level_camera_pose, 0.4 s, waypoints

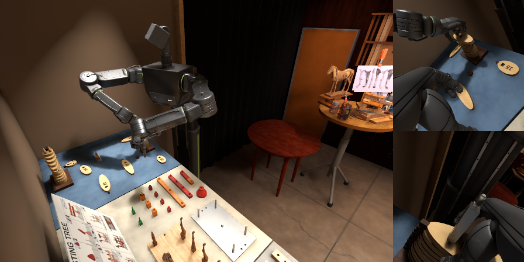R -368 650 1133, -16 96 24, 77 -3 64, 51, tips 12 7 105, 20 70 106, 6 71 105, -9 34 52, -18 33 48. L -275 587 806, 1 100 0, 51 0 -86, 55, tips 13 -5 104, 20 -73 105, 5 -73 105, -8 -34 55, -18 -33 50. Base. Camera 789, -1 51 86, 100 2 0
R408663533484596524577497564051t500500500i500500500m500500500r500500500l500500500 L431647452501600500551500414055t500500500i500500500m500500500r500500500l500500500 B500500500

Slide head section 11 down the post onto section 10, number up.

R409660532484596524577497564055t500497500i500504500m500503500r500500502l500500502 L431647451501600500551500414056i500501500m500501500
